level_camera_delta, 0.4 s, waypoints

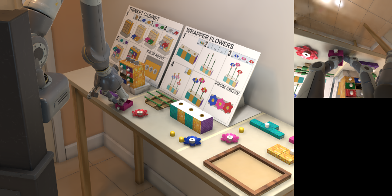R -135 854 1676, 23 91 34, -81 -2 59, 0, tips 0 -13 175, 30 125 157, 0 11 178, -30 125 157. Base. Camera 1680, -1 45 89, 100 2 0

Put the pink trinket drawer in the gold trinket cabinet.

R494489503500500500499t500513494i500493506m500479490r500494505 B500500500
